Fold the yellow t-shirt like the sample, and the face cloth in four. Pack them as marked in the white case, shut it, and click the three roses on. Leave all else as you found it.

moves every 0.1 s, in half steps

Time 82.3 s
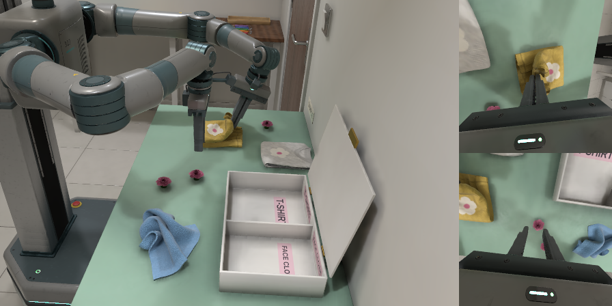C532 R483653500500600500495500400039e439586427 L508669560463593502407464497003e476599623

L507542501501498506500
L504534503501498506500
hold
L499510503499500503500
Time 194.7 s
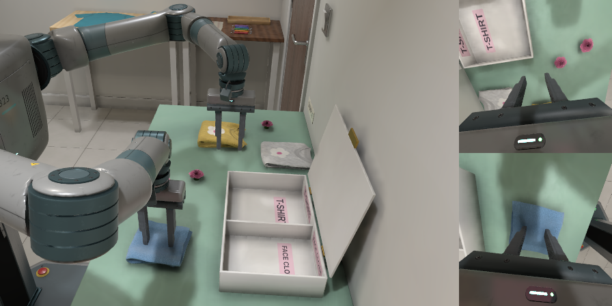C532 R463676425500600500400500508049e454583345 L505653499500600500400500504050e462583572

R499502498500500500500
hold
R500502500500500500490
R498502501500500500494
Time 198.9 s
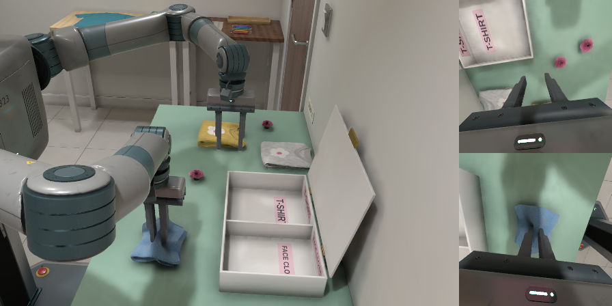C532 R464673425500600500400500508015e453581344 L505653499500600500400500504050e462583572

R499460498
R501462497
R499466498
R500474500501500502500
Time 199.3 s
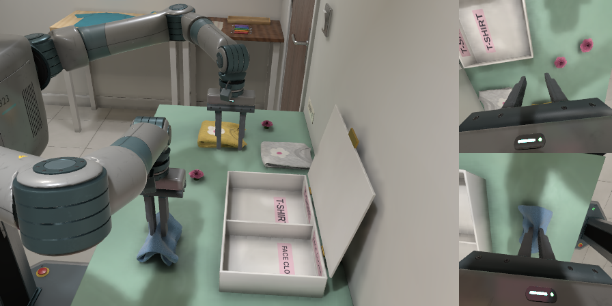C532 R464667424501600500400501508014e452578343 L505653499500600500400500504050e462583572

hold
R500490500
hold
hold
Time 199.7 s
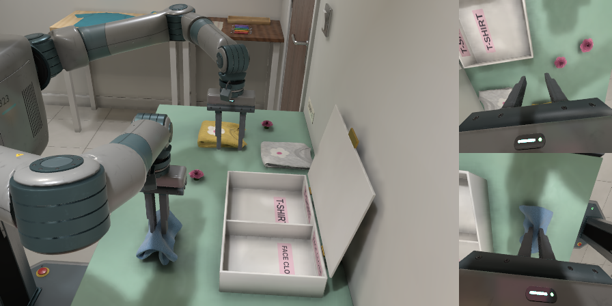C532 R464666425500600501400500508014e452577343 L505653499500600500400500504050e462583572

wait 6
R499488498
R502476499500498500500
R505460497
R510448498e491468500
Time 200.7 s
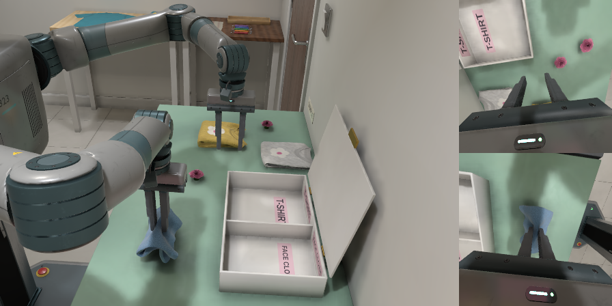C532 R465663424500600501400500507014e451576343 L505653499500600500400500504050e462583572

R518438496
R524432495
R535432494
R543436493499498498500
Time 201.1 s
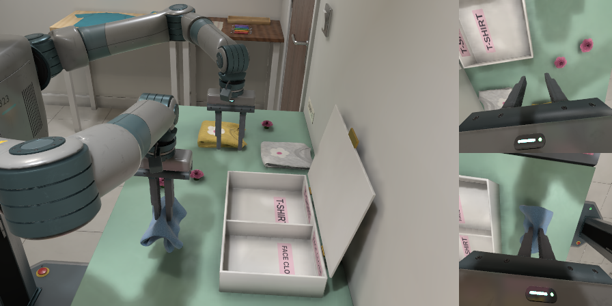C532 R468654424500600501400500507014e449570342 L505653499500600500400500504050e462583572

R554448492
R563462488
R569474487e505494511
R573484485
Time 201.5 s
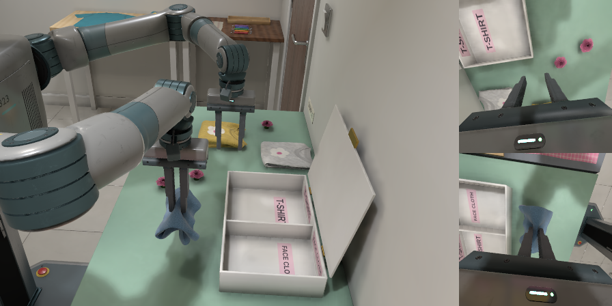C532 R478647422500600500400500506014e449568343 L505653499500600500400500504050e462583572

R575490485
R577494485
R577494485
R577494485
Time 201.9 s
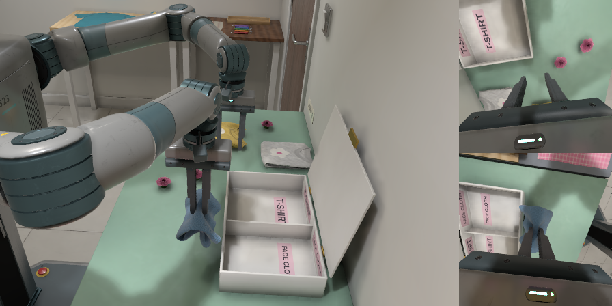C532 R490646419500600500400500507014e450568345 L505653499500600500400500504050e462583572

R577494485
R577496485
R577496485
R575496486e522510532
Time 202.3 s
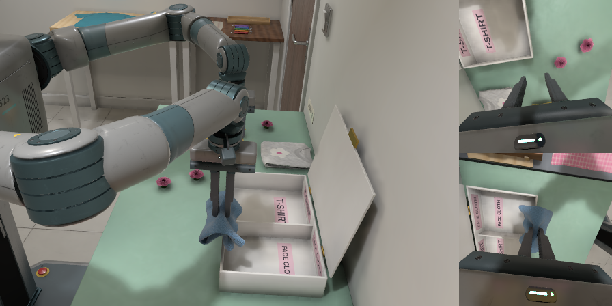C532 R502645417500600500400500506014e453570348 L505653499500600500400500504050e462583572

R576496488e522506536
R576496488
R577496490
R577496490
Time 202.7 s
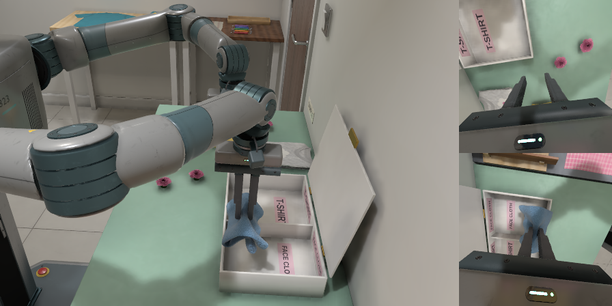C532 R514645415500600500400500506014e456571353 L505653499500600500400500504050e462583572

R576500493
R576504493
R573512496
R569524496
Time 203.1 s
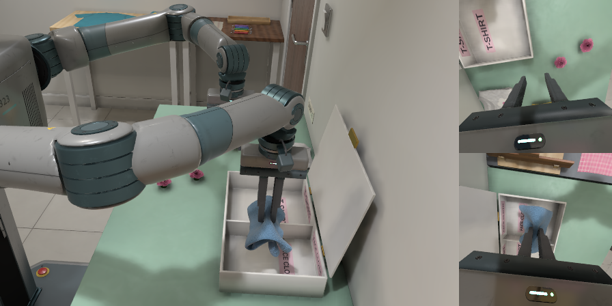C532 R527646414500600500400500507014e460574360 L505653499500600500400500504050e462583572

R564538499
R556548498
R544558499
R530564499
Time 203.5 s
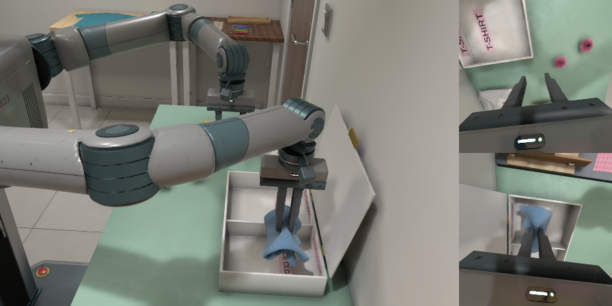C532 R536652414500600500400500506014e464580367 L505653499500600500400500504050e462583572

R514572498
R499572498
R476568500
R458556500
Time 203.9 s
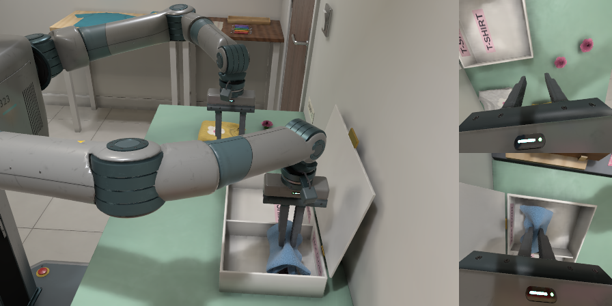C532 R538664413500600500400500507014e465586368 L505653499500600500400500504050e462583572

R445548502
R445540500e493510470
R452534501
R462526500
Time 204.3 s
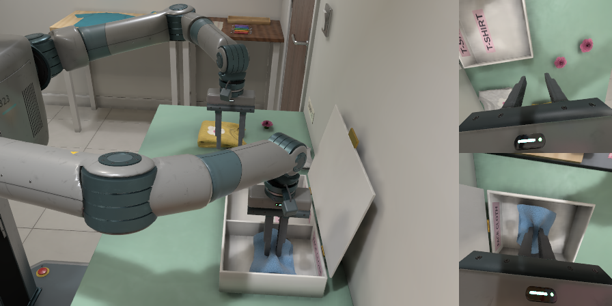C532 R530671414501600500400501506014e463587362 L505653499500600500400500504050e462583572

R474518501
hold
hold
hold
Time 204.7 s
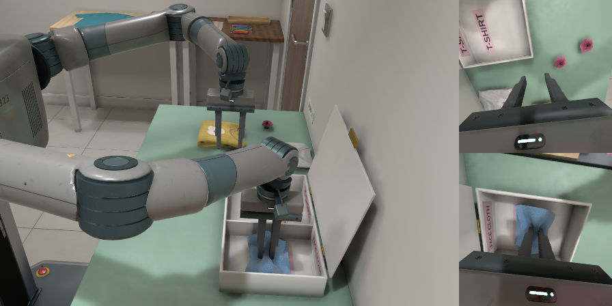C532 R527673414501600500400501506014e462588360 L505653499500600500400500504050e462583572

hold
R497500499498500501510
R497500499498500501503
hold
R500500500501500502505
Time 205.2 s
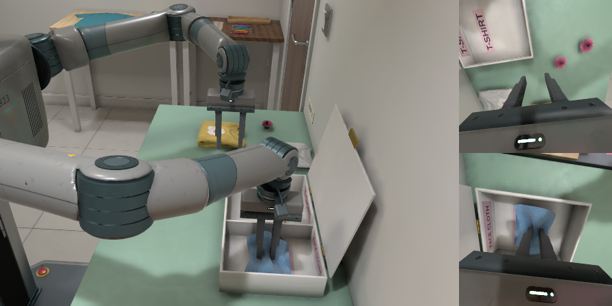C532 R527673414501600500400501506019e462588360 L505653499500600500400500504050e462583572

R499500498501500502508
hold
R497500499500500500505
R498498501
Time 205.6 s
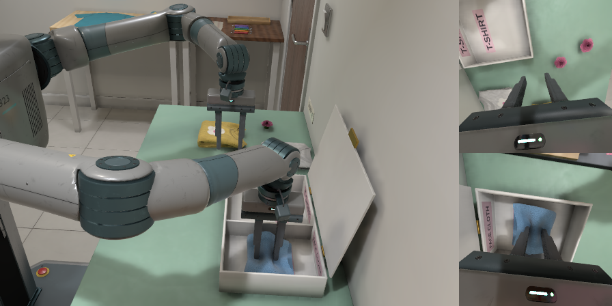C532 R527674414500600500400500506032e463588360 L505653499500600500400500504050e462583572

R498498501500500500505
R500500500
R500500500500500500505
hold
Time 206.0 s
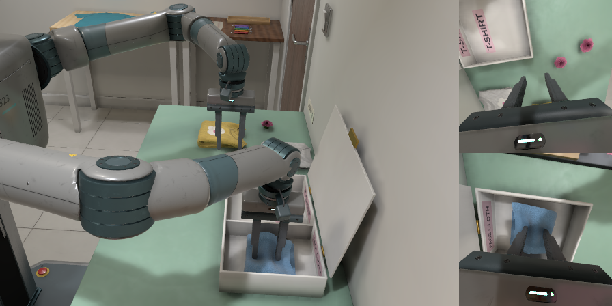C532 R527674414500600500400500506042e463588361 L505653499500600500400500504050e462583572

R497498499499500498506
R497498499
R497500499500500500505
hold
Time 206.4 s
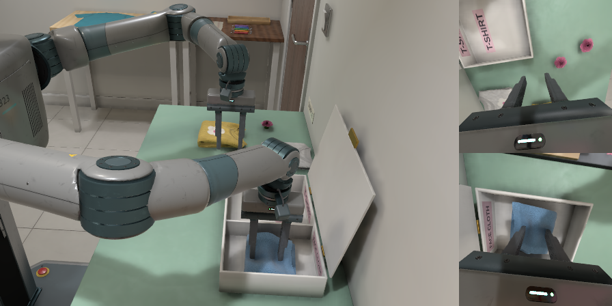C532 R527674414500600500400500506053e463588361 L505653499500600500400500504050e462583572

R500500500502500499505
hold
R500500500500500500505
R500500500500500500500
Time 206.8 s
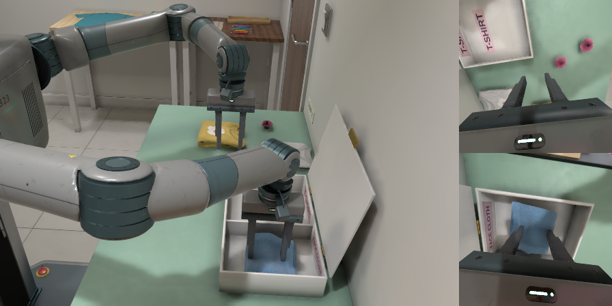C532 R528674414500600500400500506063e463588360 L505653499500600500400500504050e462583572

R498500501500500500506
R497500499
R497500499500500500505
hold
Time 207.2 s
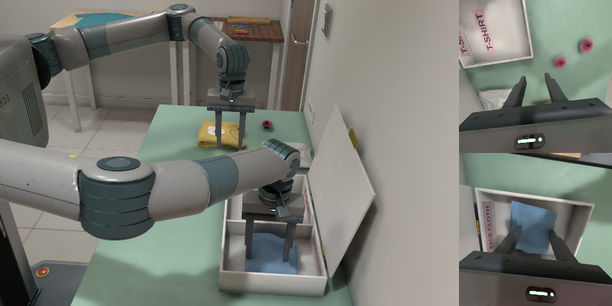C532 R528674414500600500400500506074e463589361 L505653499500600500400500504050e462583572

R500500500500500500505
R500500500
R500500500500500500505
hold
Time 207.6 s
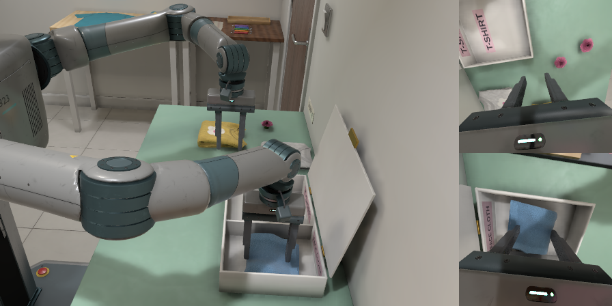C532 R528674414500600500400500506084e463589361 L505653499500600500400500504050e462583572

hold
hold
R497492499 L497498512500494500500
R497484499 L496498529500486500504
R497474499 L492498548500476500500
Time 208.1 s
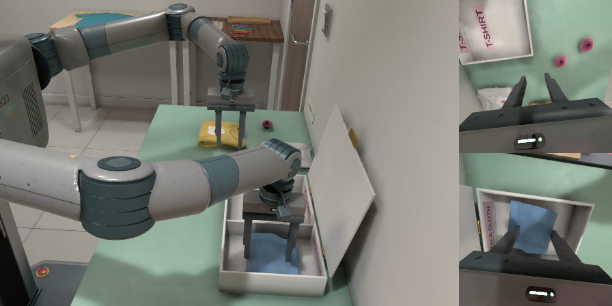C532 R528674414500600500400500506084e463589361 L505653501500600500400500500054e462583574

R498466501 L490498562500468500507
R498458501 L489498574500460500500
R500454500 L490498582500456500504
R497452499 L489500585500454500500
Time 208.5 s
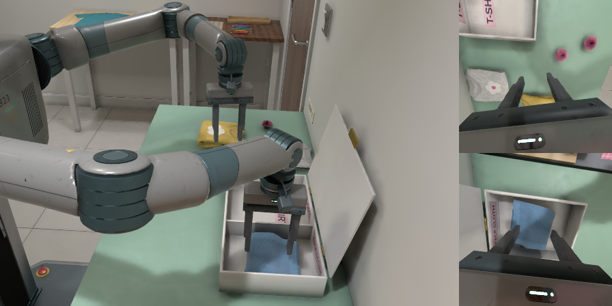C532 R528668414500600500400500506084e462586361 L504653513500600500402500480061e457583582

R497454499 L489500585500452500503e458504555
R497456499 L488500583500452500500e458498551
R497456499500500500497 L489500580500452500503e459502548
R496460497 L490500576500452500500e462504542
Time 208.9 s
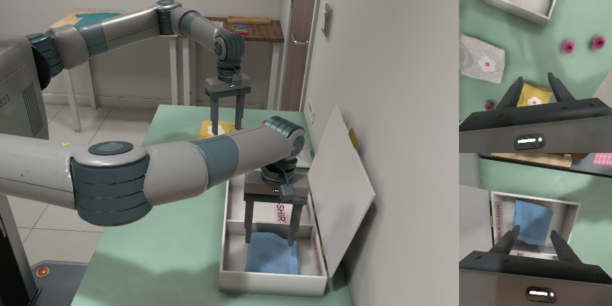C532 R528661414500600500400500506081e462582360 L503654526500600500411500455067e450584591

R496462497 L490502571500452500503e463506540
R496464495500500500497 L491502569500450500500
R495464494500500500494 L491502564502452499504
R491464491 L492502562502452499500
